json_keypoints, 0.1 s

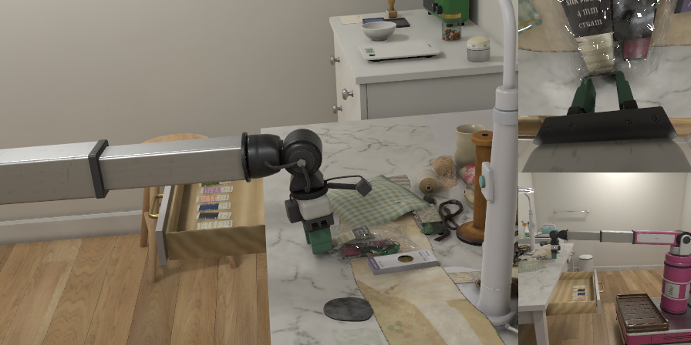R 981 -90 120, 11 2 -99, 17 -98 0, 34. Camera 907 -1553 856, -2 93 -37, 100 -1 -8
{"arm": {"points": [967.5, -92.2, 239.3, 976.0, -62.9, 120.2, 985.3, -116.2, 120.0]}}

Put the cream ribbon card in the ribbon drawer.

{"arm": {"points": [962.3, -93.5, 239.5, 971.3, -67.2, 120.3, 979.6, -114.6, 120.2]}}
